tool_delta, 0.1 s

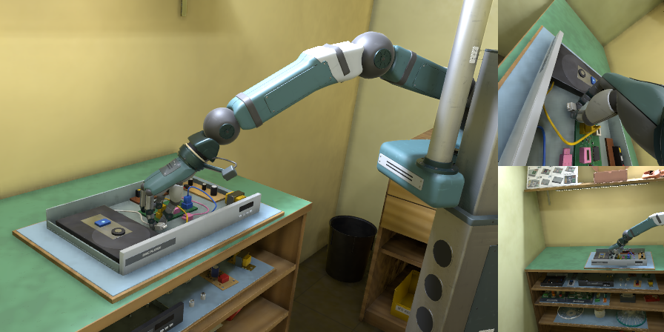R -143 459 899, -10 99 9, -88 -5 -47, 0, tips 15 35 124, 16 56 126, 7 44 68. Base. Camera 490, 3 33 94, 99 -10 0

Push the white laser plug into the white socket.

R499501499500500500502t501496500i500505499m500499504 B500500500
